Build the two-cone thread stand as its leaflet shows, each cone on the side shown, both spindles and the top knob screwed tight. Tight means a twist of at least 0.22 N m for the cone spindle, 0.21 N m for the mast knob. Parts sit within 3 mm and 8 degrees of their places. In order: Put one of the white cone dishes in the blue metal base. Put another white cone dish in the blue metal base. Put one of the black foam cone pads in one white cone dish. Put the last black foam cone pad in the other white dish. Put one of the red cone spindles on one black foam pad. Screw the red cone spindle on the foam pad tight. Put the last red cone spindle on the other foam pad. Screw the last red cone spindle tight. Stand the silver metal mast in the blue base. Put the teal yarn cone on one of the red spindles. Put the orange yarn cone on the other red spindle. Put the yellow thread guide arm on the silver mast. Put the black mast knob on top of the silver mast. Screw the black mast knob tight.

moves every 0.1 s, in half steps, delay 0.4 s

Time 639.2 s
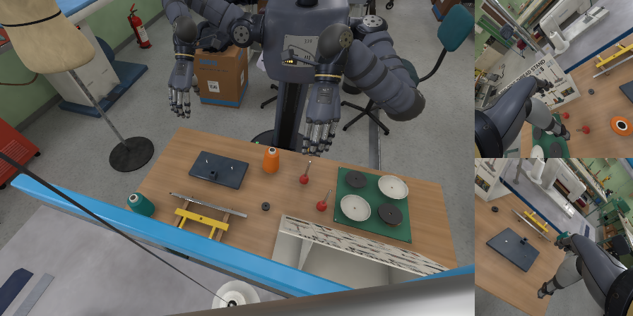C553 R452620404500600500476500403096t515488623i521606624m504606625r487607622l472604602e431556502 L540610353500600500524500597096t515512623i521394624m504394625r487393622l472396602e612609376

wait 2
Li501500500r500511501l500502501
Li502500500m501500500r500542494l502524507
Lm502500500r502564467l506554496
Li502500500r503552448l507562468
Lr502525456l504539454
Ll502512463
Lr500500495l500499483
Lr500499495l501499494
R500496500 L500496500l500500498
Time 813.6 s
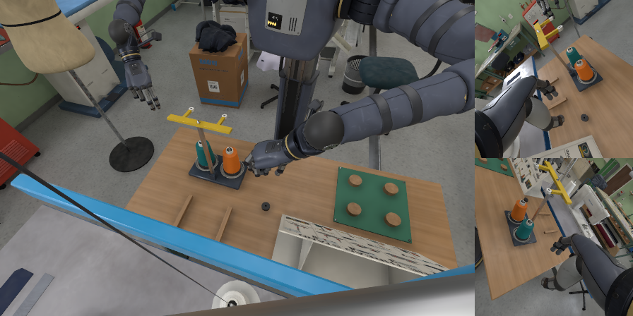C553 R416621413500600500537500407062t515508625i524585626m506585626r490540566l479539560e414553510 L512628335500600500596500472043t515482624i524424626m506425625r490460566l478461560e609554337

L500584500497498501500
L500556500
L502532501
L501514498
L500504500
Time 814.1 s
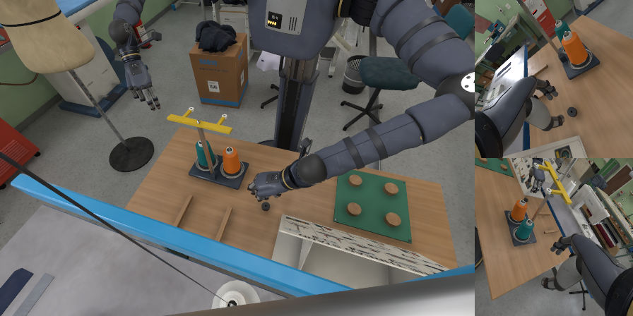C553 R416621413500600500537500407062t515508625i524585626m506585626r490540566l479539560e414552510 L513660334500600501597500476043t515482624i524424626m506425625r490460566l478461560e603569337

hold
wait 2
L500534500
L500566500
L500568500e480546511
L501552498t500495500i500505500m500504500e483534508
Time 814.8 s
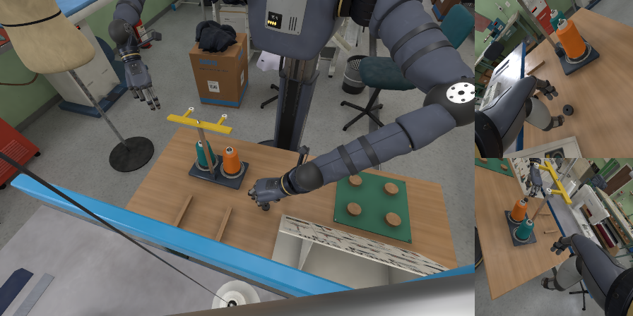C553 R416621413500600500537500407062t515508625i524585626m506585626r490540566l479539560e414552510 L513666334500600500597500476043t515482624i524424626m506425625r490460566l478461560e601574338

L500534500t500494500e491524507
L499518502i500506500m500504500e496514505
L500508500500500500500t500495500i500506500m500504500e497506503
Lt500496500i500506500m500504500e499502502
Lt500496500i500506500m500504500
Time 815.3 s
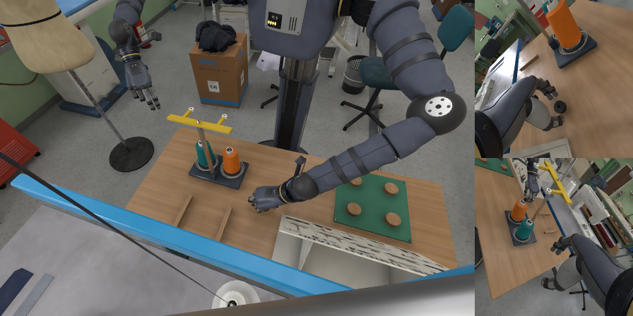C553 R416621413500600500537500407062t515508625i524585626m506585626r490540566l479539560e414552510 L513679334500600500597500476042t515482625i524425626m506425625r490460566l478461560e597584340

Lt500495500i500506500m500504500
Lt500500499i500501500m500504501
Lm500504500
Lm500505500
Lt501495499i500505499m500501499
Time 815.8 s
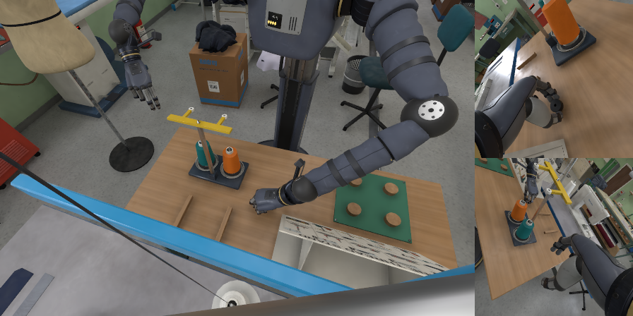C553 R416621413500600500537500407062t515508625i524585626m506585626r490540566l479539560e414552510 L513682334500600500597500476027t515474625i524434626m506432625r490460566l478461560e596586340

Lt501488498i499507498m500502498r500499498l501500498
Lt501487498i499507498m500503498r500500497
L500496500l501499497
L500482500r500500497
L498462499r500500497l501500497
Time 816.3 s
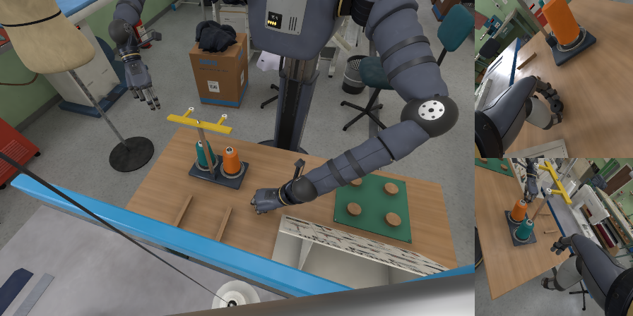C553 R416621413500600500537500407062t515508625i524585626m506585626r490540566l479539560e414552510 L513682334500600500597500476025t515476624i524435626m506437626r490460566l478461560e596586340

L485432494500496500500r500500497l500500498e503450482
L470406489500492500500e492434477
L445398481502484501500i499507498r500500497l500500498e475430478
L427404473502478501500t501487497i499508498m500505498l500499498e456434481
L415408470500476500500l500499498
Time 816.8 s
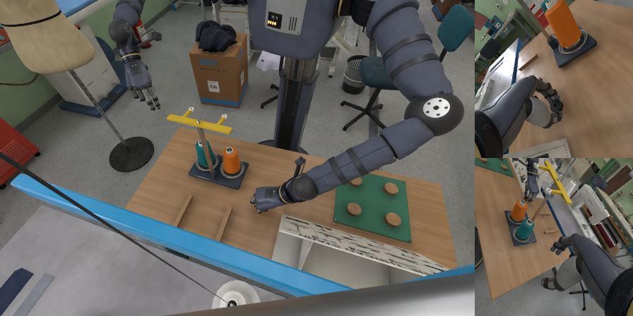C553 R416621413500600500537500407062t515508625i524585626m506585626r490540566l479539560e414552510 L513678334500600500597500476023t515473624i524436626m506436625r490460562l479460556e598583340

L413408469500474500500r500499498l500499498
L413408473499474502500i498509498
L417408479499474502500t502486496l500499499e437436499
L427410492499472502500m500506498r499498499l500499499
L435412504497472501500
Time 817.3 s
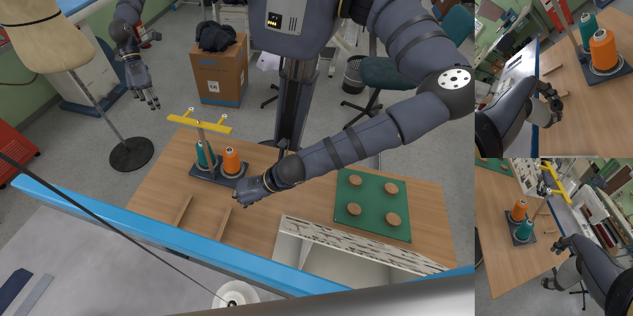C553 R416621413500600500537500407062t515508625i524585626m506585626r490540566l479539560e414553510 L497652328499600500600501492022t515473624i524436626m506436625r490460558l479460553e589565334

L447418521500474500500i499509497
L456418531500474500500r500499500e465436515
L466420544499474502500e471434518
L475420559499476502500t502485496i498509497e476436520
L483420575500474500500
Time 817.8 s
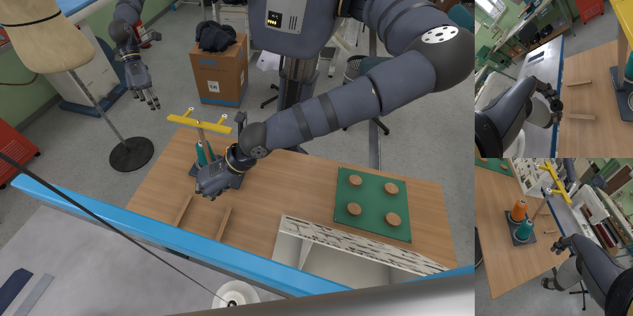C553 R416621413500600500537500407062t515508625i524585626m506585626r490540566l479539560e414552509 L475627324498600499598502518022t515473624i524436626m506436625r490458556l478458551e573547334

L488420588500472500500
L491422596500472500500
L494430600500472500500e464436539
L495456592500474500500e459448539
L497484577500480500500e457468534
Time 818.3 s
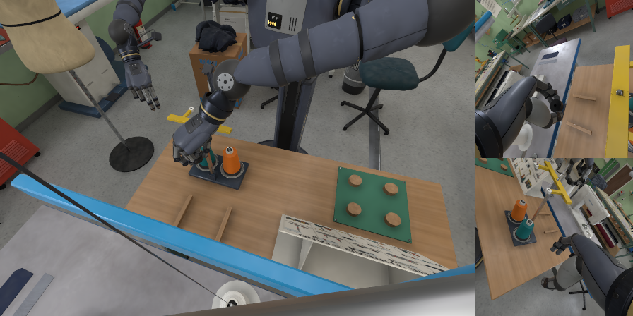C553 R416621413500600500537500407062t515508625i524585626m506585626r490540566l479539560e414553510 L466604338498600498591503541022t515473624i524436626m506436625r490457556l478458551e565530339

L498506549501488498500
L499516522501494498500
L501514507
L502506501
hold
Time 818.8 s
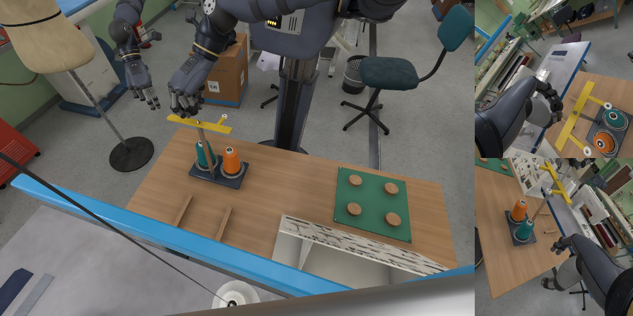C553 R416621413500600500537500407062t515508625i524585626m506585626r490540566l479539560e414552510 L464590363498600496578504562022t515473624i524436626m506436625r490457556l478458551e555516349

hold
hold
hold
hold
hold
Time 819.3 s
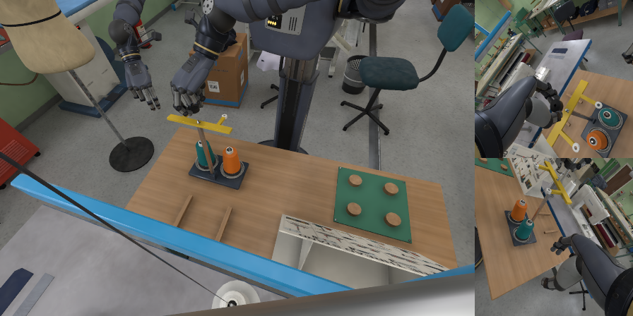C553 R416621413500600500537500407062t515508625i524585626m506585626r490540566l479539560e414552510 L464592366499600497577503564022t515473624i524436626m506436625r490457556l478458551e552516350

L502512501501498503500
L502524501503498503500
L501528498504500502500
L502530496504500502500
L503528499504500502500
L502524501
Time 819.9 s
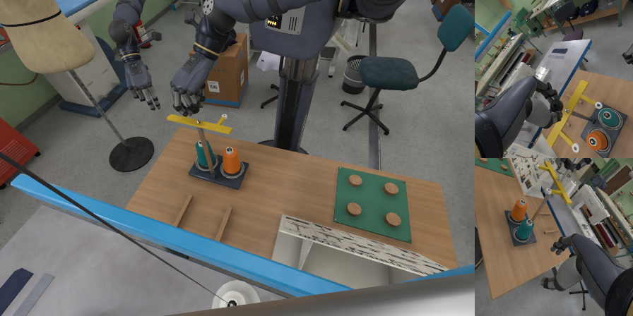C553 R416621413500600500537500407062t515508625i524585626m506585626r490540566l479539560e414552510 L464593366498600497576504564022t515473624i524436626m506436625r490457556l478458551e552517349

L502518501
L500512500
hold
hold
hold
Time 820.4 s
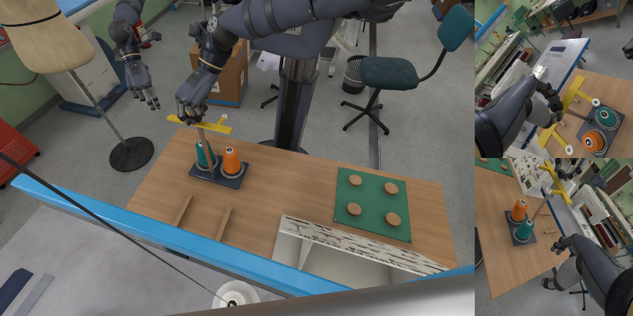C553 R416621413500600500537500407062t515508625i524585626m506585626r490540566l479539560e414552510 L464601366497600500576503565022t515473624i524436626m506436625r490457556l478458551e552522347

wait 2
L500500500500508500500
L500500500500516500500e512496497
L500500500500526500500
L500500500500536500500
L500500500500546500500
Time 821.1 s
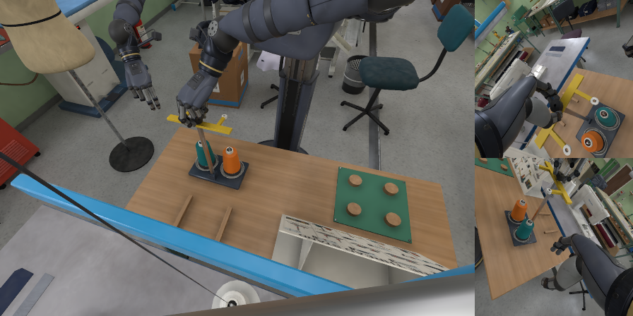C553 R416621413500600500537500407062t515508625i524585626m506585626r490540566l479539560e414552510 L464602366497600500577503564022t515473624i524436626m506436625r490457556l478458551e551523347

L500500500500552500500e530502487
L501500498501554503500
L498500499501554503500
L498500499500554500500t500485497i499510497m500504499
L498500499500556500500
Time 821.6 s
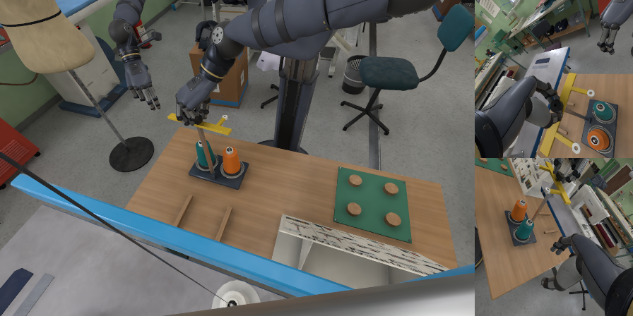C553 R416621413500600500537500407062t515508625i524585626m506585626r490540566l479539560e414553510 L464602366497600501594502535022t515473624i524436626m506436625r490457556l478458551e557524344

L500500500500556500500
L500502500500554500500
L500502500499546502500
L502500501499536502500t501489497i498507498
L500500500500520500500t500496499i499502499m500501499
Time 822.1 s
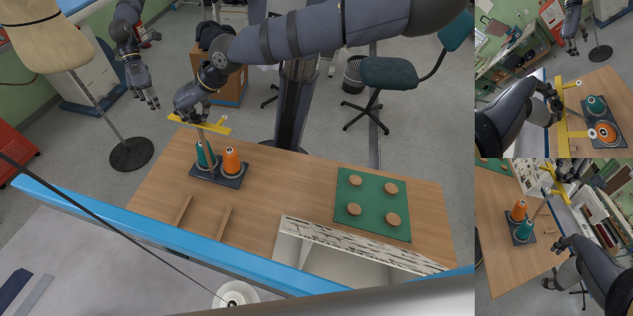C553 R416621413500600500537500407062t515508625i524585626m506585626r490540566l479539560e414552510 L464602366498600503599503484022t515473625i525436626m506436625r490457556l478458551e562529340

L499502502t500501500i500499500m500499500
Lt500502500i501498500m500498500
L502500501498498499500t500503500i500497500m500496500
L502500501496484498500t500504500i500496500m500495500
L503502499494472498500i499495500m500495500r500501502l500502504e498450510
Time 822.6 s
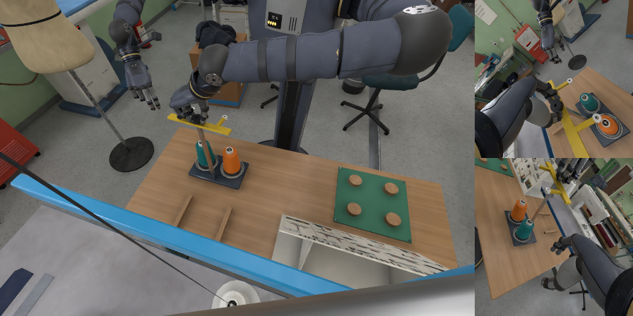C553 R416621413500600500537500407062t515508625i524585626m506585626r490540566l479539560e414552510 L464602366498600503589503454023t515474625i524435626m506436625r490457556l478458551e562543337

L499500487494466498500t500501500r500502506l500501503
L499498473498464499500r500501504l501502506
L516498472500464500500r500501503
L534500478500464500500r500500502l500500503
L524500510500464500500l500500502
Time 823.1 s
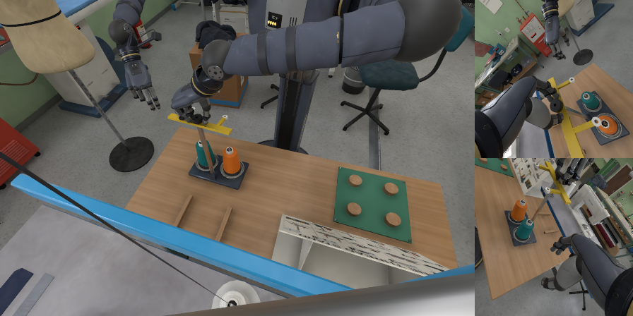C553 R416621413500600500537500407062t515508625i524585626m506585626r490540566l479539560e414552510 L464603365500600500594500467034t515478625i524430626m506430625r490458557l478459552e562537338

L504500545500464500500i500502499r500500502l500500502
L496500564501464498500r500500502e456450536
L490500563501464498500i500504499r500500502
L461498529500464500500r500500502l501500501e446506520
L436500492500464500500i500500501m501503500e443532510
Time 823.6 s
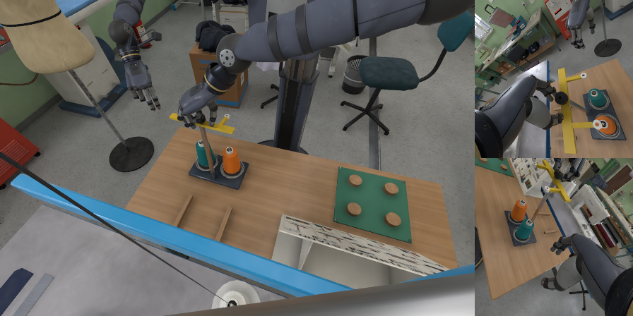C553 R416621412500600500537500407062t515508625i524585626m506585626r490540566l479539560e414552510 L468602364500600500600500505035t515478625i524427626m506429625r490459563l478461558e563522343

L466502463500462500500m500501500
L509500449500462500500i500499500r500501501
L528498445499464502500
L534498452497466501500e526518481
L550500485498472499500t493497499e528514481
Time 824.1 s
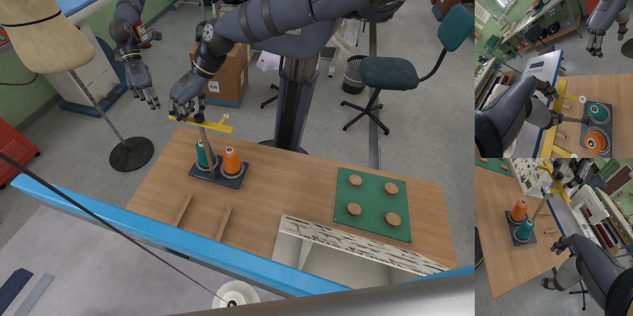C553 R416621413500600500537500407062t515508625i524585626m506585626r490540566l479539560e414553510 L459602370500600500594500535034t515478625i524429626m506429626r490459565l479461560e551522347

L556502522500480500500t493494499e520494494
L519502541500490500500t498497499
L476500544t500499500
L463500549t501500500
L463500549
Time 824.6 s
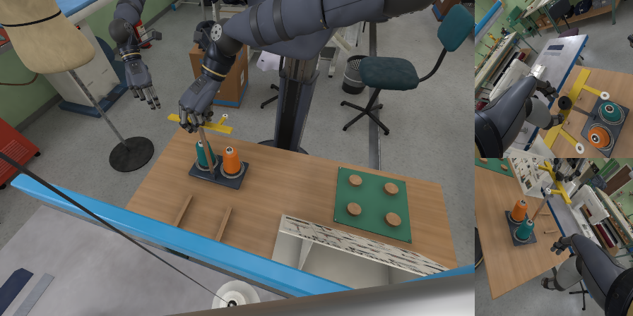C553 R416621413500600500537500407062t515508625i524585626m506585626r490540566l479539560e414553510 L469602362499600500578500562034t515478625i524429625m506429625r490460566l479461560e556524344

L455500513501502498500i500506500e461504520
L449500476i500503500
L485500459i500501500
L525500458
L538500453i500499500
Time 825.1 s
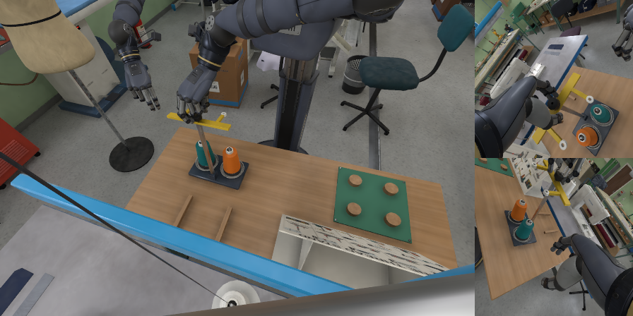C553 R416621412500600500537500407062t515508625i524585626m506585626r490540566l479539560e414552510 L463602372500600500576500565035t514477624i524428625m506426626r490460566l479461560e548523348

L537500455e543496482
L549500488e538488488
L552500525t493494499e529486493
L517500542t498498500e493492506
L477500542t500499500e462498518
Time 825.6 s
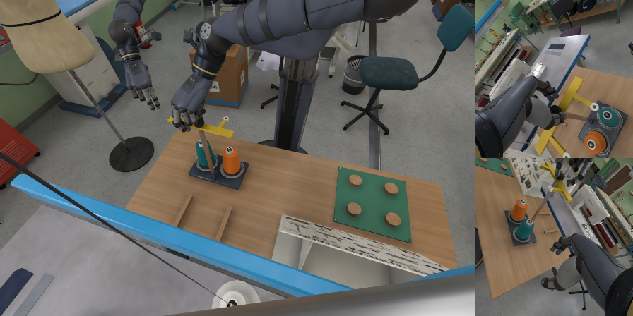C553 R416621413500600500537500407062t515508625i524585626m506585626r490540566l479539560e414552510 L463602362500600501577500564037t521481625i524429625m506429625r490460566l479461560e550525346

L464500548t501500500e450500524
L461500549i501502500e453502523
L454502515i501506499e462510516
L451500477m501503499e478516506
L484498456e508510491
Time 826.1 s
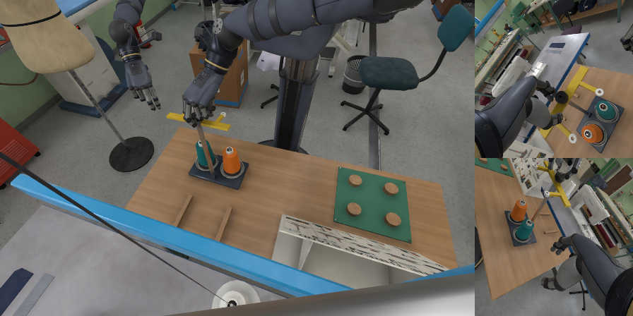C553 R416621412500600500537500407062t515508625i524585626m506585626r490540566l479539560e414552510 L468602368500600500576500565035t514477624i523425626m506429625r490460566l479461560e553523346

L524500456e535500480
L538502453i500499500e544498478
L536500457
L549500488t493498500
L552500525t492495499
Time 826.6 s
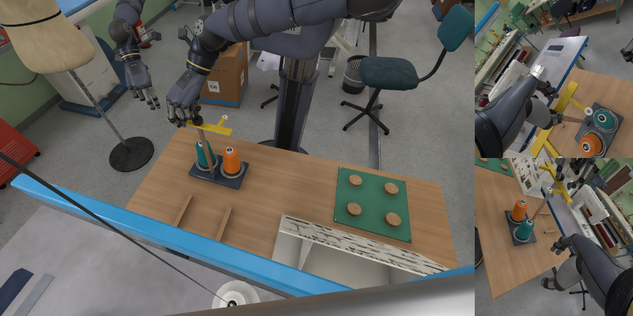C553 R415621413500600500537500407062t515508625i524585626m506585626r490540566l479539560e414552510 L459602366500600500576500564032t515477624i524430625m506429625r490460566l479461560e546525349

L517500540t498498500
L475500542e462494518
L461502549t502500500e450496524
L463500549i500502500e452500525
L455500513t501500500i500506500e464508517
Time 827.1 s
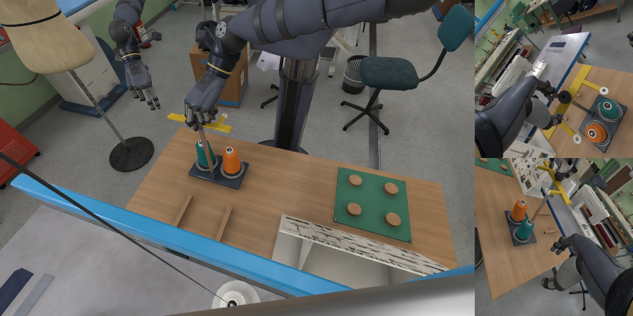C553 R416621412500600500537500407062t515508625i524585626m506585626r490540566l479539560e414553510 L470602365499600500576500565033t513477624i524429625m506429625r490460566l479461560e555524345

L449500476e478516506
L486500457i500501500m500502500e506510492
L525500457e535500480
L537500455i500499500e545500476
L536500457e544500480
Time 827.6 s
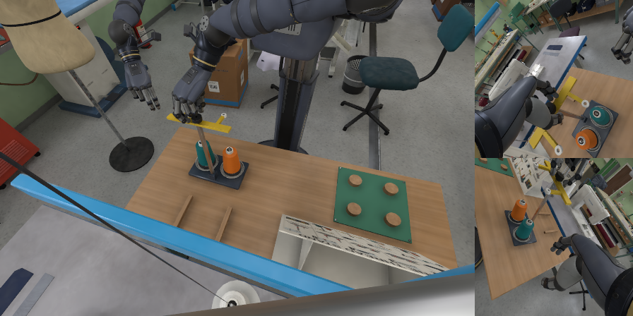C553 R416621413500600500537500407062t515508625i524585626m506585626r490540566l479539560e414553510 L458602369500600500576500565033t515477624i524430626m506429625r490460566l479461560e545525349

L547500488t493498500e539492486
L552500525t493494499e529486493
L518500543t498498500e492490508
L477500542
L462500547t501500500
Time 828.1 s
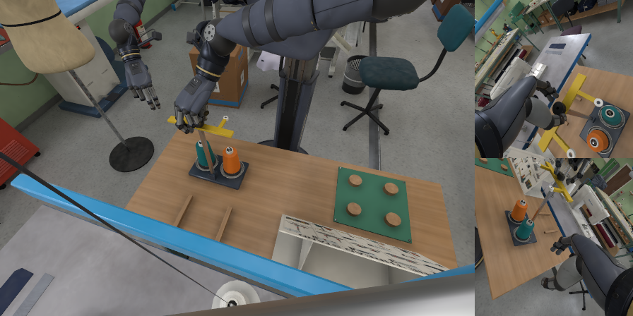C553 R416621413500600500537500407062t515508625i524585626m506585626r490540566l479539560e414553510 L466602360500600500576500565037t518481625i524429626m506429625r490460566l479461560e553525345

L461500549
L452500514i501506499
L449500476e474512509
L485500459
L523500462
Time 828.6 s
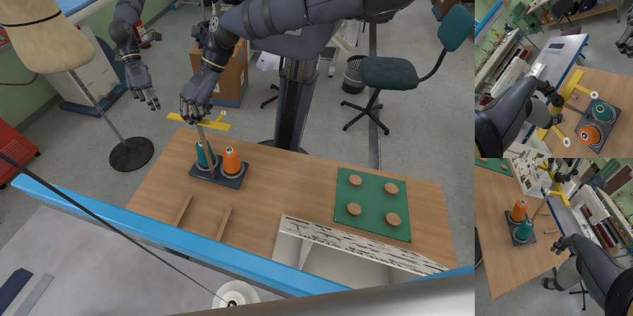C553 R416621412500600500537500407062t515508625i524585626m506585626r490540566l479539560e414553510 L465602370500600500576500565036t514477625i524425626m506428626r490460566l479461560e550523347

L526500476
hold
hold
Lt495500500
hold
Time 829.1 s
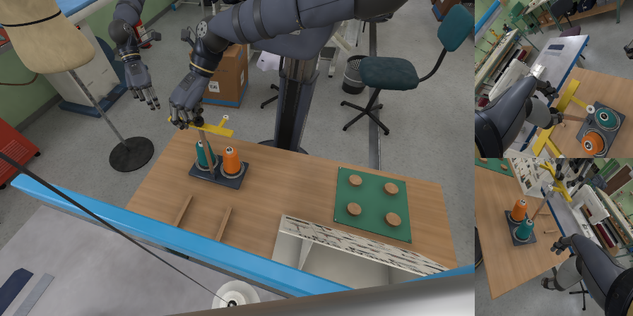C553 R416621413500600500537500407062t515508625i524585626m506585626r490540566l479539560e414552510 L461602365500600500576500564033t517477625i524430625m506429625r490460566l479461560e548525347

L506500492t495500499
L516500474
L526500461t494499499
L545500487t494496499e538490488
L552500525t495493499e528482497
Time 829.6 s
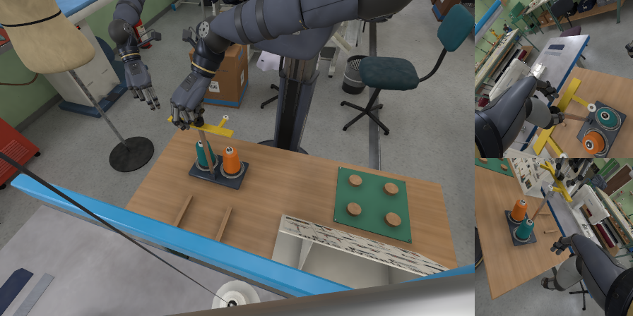C553 R416621413500600500537500407062t515508625i524585626m506585626r490540566l479539560e414552510 L461602364500600500576500564034t517478625i524430625m506429625r490460566l479461560e549525347

L518500545t501498500
L476498546t503500501
L462500547
L461502549
L454502515t501500500e462506518
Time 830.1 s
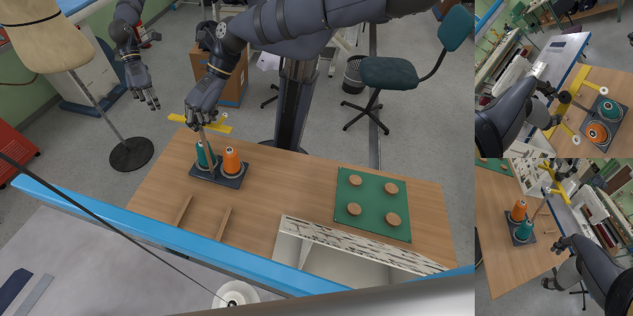C553 R416621412500600500537500407062t515508625i524585626m506585626r490540566l479539560e414553510 L471602364500600500576500565033t511477624i524430625m506429625r490460566l479461560e556523344

L451500477e476510509
L483498458e508508492
L524500456e535500480
L538500453
L536500457
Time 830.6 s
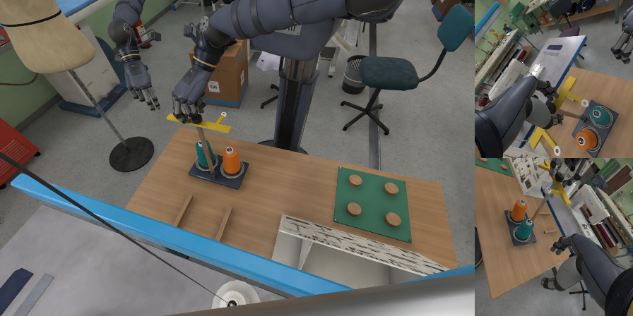C553 R416621413500600500537500407062t515508625i524585626m506585626r490540566l479539560e414553510 L460603371500600500576500565033t515477625i524429625m506429626r490460566l479461560e546524349

L549500488t494497499
L552500525t493494499
L517500542t498497499e492488508
L475500542t500499500e461492520
L461500549t501500500
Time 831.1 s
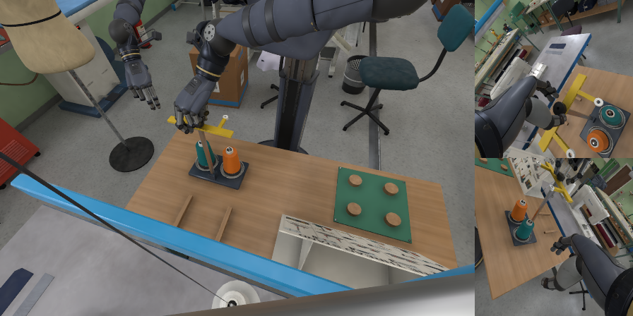C553 R416621413500600500537500407062t515508625i524585626m506585626r490540566l479539560e414552510 L466602360500600500576500565037t518481625i524430625m506429625r490460566l479461560e553525345

L462500551i500501500
L454500515i500505499
L449500476
L484500456e507506494
L525500457
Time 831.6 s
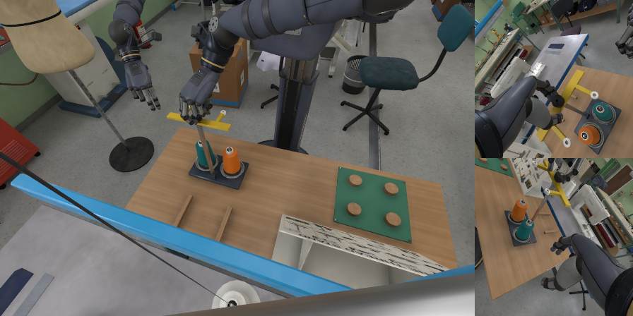C553 R416621412500600500537500407062t515508625i524585626m506585626r490540566l479539560e414552510 L465602370500600500576500565035t514477624i524426626m506428626r490460566l479461560e550523347

L537498455
L536500457
L549500488t494498500
L552502525t493494500e529484493
L517502540t498498500e492486508
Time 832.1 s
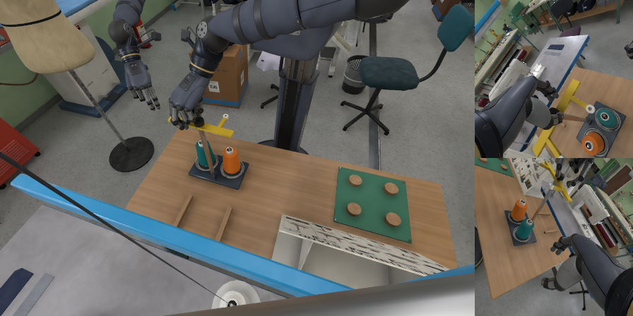C553 R416621413500600500537500407062t515508625i524585626m506585626r490540566l479539560e414553510 L461602364500600500577500564033t519478624i524430625m506429625r490460566l479461560e548525347

L477500542t500499500e462496518
L461500549t501500500i500500501e451502522
L461500549e453502523
L454500515i501506500e462508516
L449500476e478516506
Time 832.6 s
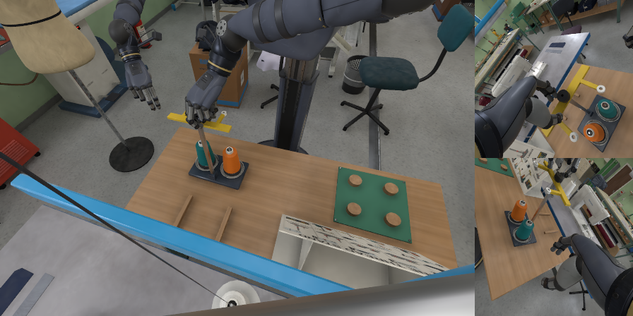C553 R416621412500600500537500407062t515508625i524585626m506585626r490540566l479539560e414552510 L470602366500600500576500565033t514477625i523429625m506429625r490460566l479461560e555523345

L484498456e508510492
L525500457i500500499e535502480
L537500455i500499500e545498476
L536500457e544498480
L549500488t494498499e541492485
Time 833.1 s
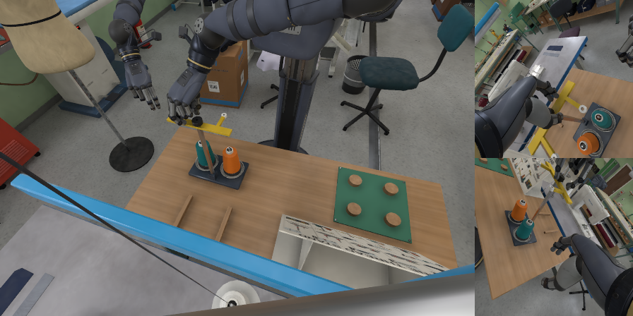C553 R416621413500600500537500407062t515508625i524585626m506585626r490540566l479539560e414552510 L458602368500600500576500564033t515477625i524430626m506429625r490460566l479461560e545525349

L552500525t493494499e529488493
L517500540t498498499e493492506
L475500542e462498516
L462502547t501500500e451500522
L463502549i500503499
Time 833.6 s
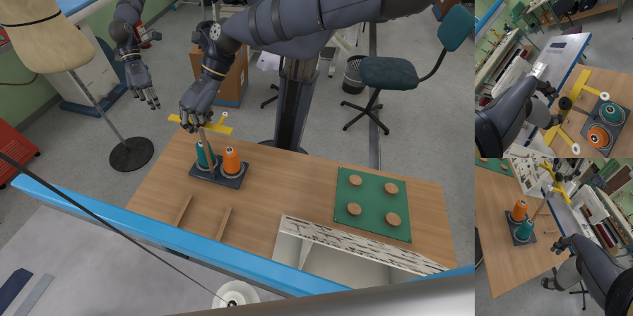C553 R416621413500600500537500407062t515508625i524585626m506585626r490540566l479539560e414553510 L469602362500600500576500565034t515478625i524429626m506429625r490460566l479461560e555525344

L454500515i500507499
L448498480
L483498460
L525500457i500499500e536496483
L538500453i500499500
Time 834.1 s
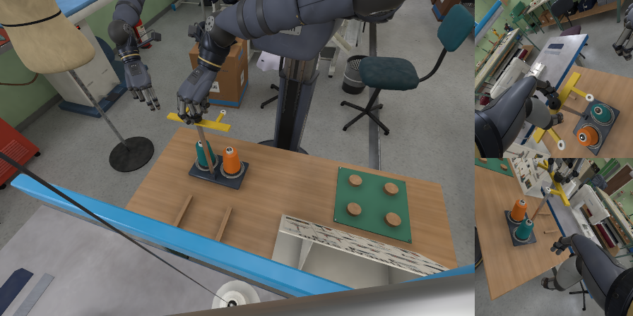C553 R416621412500600500537500407062t515508625i524585626m506585626r490540566l479539560e414552510 L463603371500600500576500565035t515477624i524428625m506426626r490460566l479461560e548524348

L536498457t499500500
L549500487t491500500
L559502519t490499500
R504500495 L523502538t495498499e495488507
R501500498 L478500541t499499500
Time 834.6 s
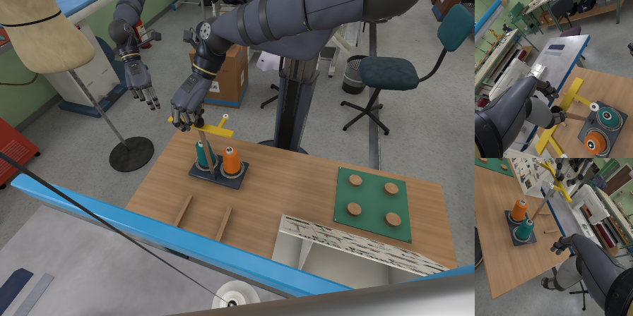C553 R416621413500600500536500407062t515508625i524585626m506585626r490540566l479539560e414553510 L463602362500600501577500564034t526478624i524429625m506429625r490460566l479461560e550525346

R496502505 L460500548
L457500553t501500500
L450500520
L448500480i501504500e474512509
L485498459i500501500e507504494
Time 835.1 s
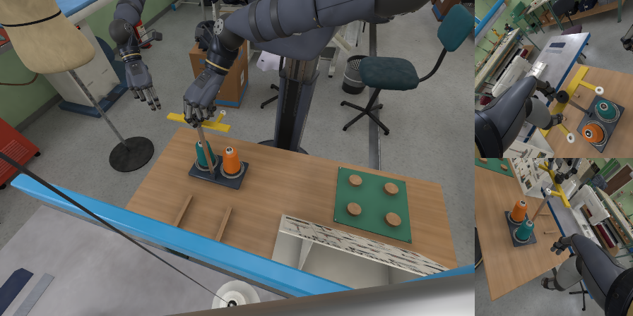C553 R416621412500600500537500407062t515508625i524585626m506585626r490540566l479539560e414552509 L468602367500600499576500565034t514477624i522428625m506429625r490460566l479461560e553524346

L526500455e537498481
L538500453
L536498457
L549500488t491499500
R502498496 L558502523
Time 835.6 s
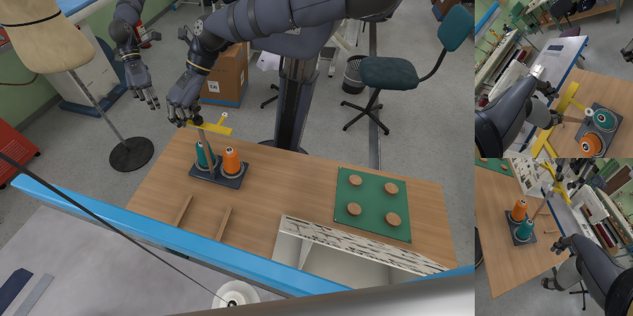C553 R416621413500600500537500407062t515508625i524585626m506585626r490540566l479539560e414552510 L459602366500600500576500564033t515477624i524430625m506429625r490460566l479461560e546526348

L522502540t496497500e495488507
R501500498 L478500541t500499500e461492520
R497502503 L460500548e450498524
L457500553e450504524
L448500519e460508517
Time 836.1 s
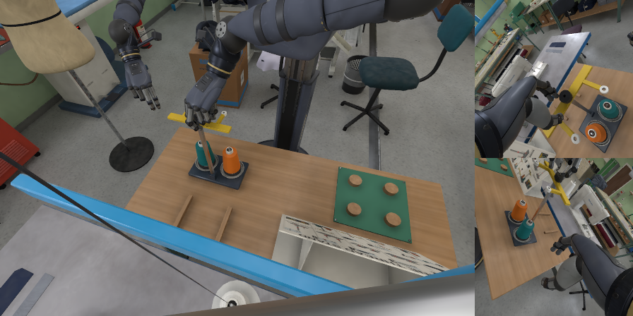C553 R416621412500600500537500407062t515508625i524585626m506585626r490540566l479539560e414552510 L471602365499600500576500565033t514477624i523429625m506429625r490460566l479461560e555524344

L448498480i501504499
L485498459i500501500
L525500457
L538500453i500499500
L533500455
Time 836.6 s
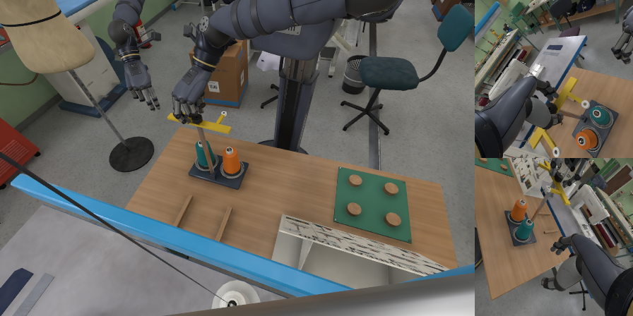C553 R415621413500600500537500407062t515508625i524585626m506585626r490540566l479539560e414552509 L460602370500600500576500565033t515477624i524429625m506429626r490460566l479461560e546525349

L527500483t492499500e525490493
L521500516t490497499
L502502529t494496499
L488504528t499499500
L486502518t501500500
